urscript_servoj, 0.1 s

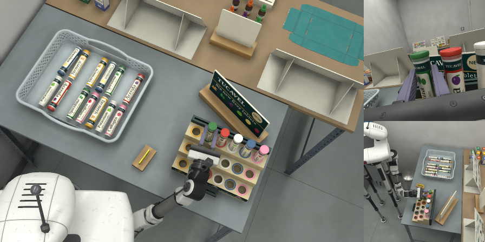R joints 100 22 -24 119 -104 60 -36, 531 -475 1080, 95 -28 12, -29 -96 0, 28. Torso joints 646. Base. Camera 7 -262 2494, 37 -7 -93, -1 -100 7
servoj([1.7539, 0.3907, -0.4272, 2.0790, -1.8086, 1.0444, -0.6311])
rq_move(190)
set_torso([0.646])
set_base([0.000, 0.000, 0.0000])

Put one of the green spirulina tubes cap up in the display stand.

servoj([1.7579, 0.4464, -0.4141, 1.9775, -1.6303, 1.1282, -0.7300])
rq_move(255)
set_base([0.000, 0.000, 0.0001])
